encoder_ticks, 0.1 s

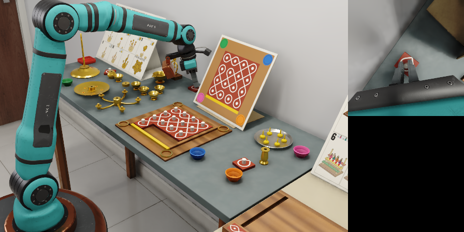R joints -9 12 98 -12 59 -135, 802 75 27, 22 -14 -97, -52 -86 0, 11. Camera -83 -1249 703, 45 76 -46, 86 -51 0
1949,2182,3167,1917,2714,512,11

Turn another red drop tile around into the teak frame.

1949,2178,3159,1924,2730,536,0
